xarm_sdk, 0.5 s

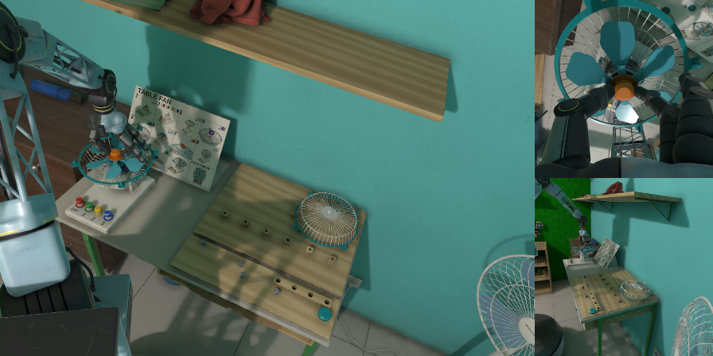R 734 -21 205, -1 -4 -100, -16 -99 4, 31, tips 0 -27 175, 30 98 176, 0 27 179, -30 98 175. Camera -314 -244 1151, 67 -22 -71, -18 -97 14
arm.set_servo_cartesian([733.7, -21.4, 205.1, 177.6, 0.0, -9.2])
arm.set_gripper_position(171)
arm.move_thumb(0.0, -27.1, 175.4)
arm.move_index(30.3, 98.0, 175.5)
arm.move_middle(0.0, 26.9, 178.7)
arm.move_ring(-30.3, 98.1, 175.4)

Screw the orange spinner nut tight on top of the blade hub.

arm.set_servo_cartesian([733.1, -21.5, 204.8, 177.9, -0.2, -55.7])
arm.set_gripper_position(87)
arm.move_thumb(0.0, 0.8, 163.8)
arm.move_index(30.3, 97.9, 175.6)
arm.move_middle(0.0, -17.3, 155.6)
arm.move_ring(-30.3, 98.0, 175.5)
